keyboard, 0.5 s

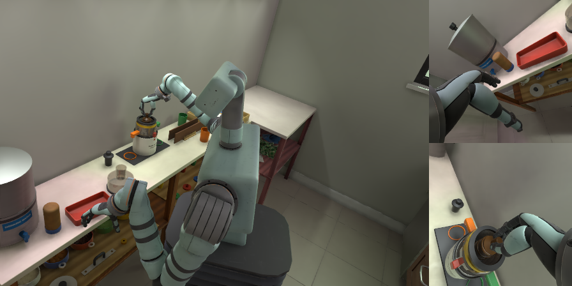R -197 675 1308, -1 100 -5, -100 0 7, 9, tips 13 28 104, 18 48 106, 4 50 105. L -207 758 673, 0 100 0, 99 0 -15, 81, tips 13 10 103, 18 -89 104, 3 -89 105. Base. Camera 883, 10 50 86, 98 -19 0

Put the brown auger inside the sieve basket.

R> f16 k1 x9
